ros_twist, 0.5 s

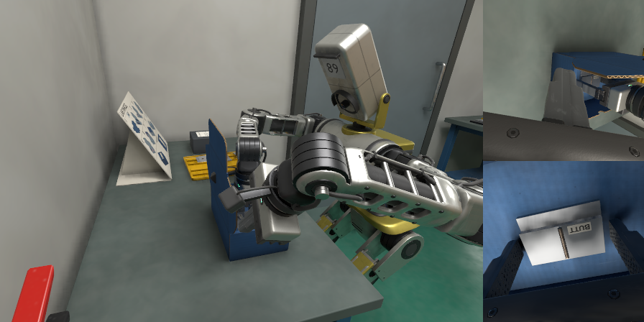R 444 85 820, 0 0 -100, -1 -100 0, 92. L 527 319 978, 21 -58 -79, -15 -81 56, 0. Base. Camera 661 690 1269, -29 -87 -39, -95 30 3

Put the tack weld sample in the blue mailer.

right_twist: {linear: {x: -0.006, y: -0.091, z: 0.188}, angular: {x: 0.00, y: 0.00, z: -0.07}}
right_gripper: {position: 0.092}
left_twist: {linear: {x: 0.000, y: 0.000, z: 0.000}, angular: {x: 0.00, y: 0.00, z: 0.00}}
left_gripper: {position: 0.000}
cmd_vel: {linear: {x: 0.000, y: 0.000}, angular: {z: 0.000}}
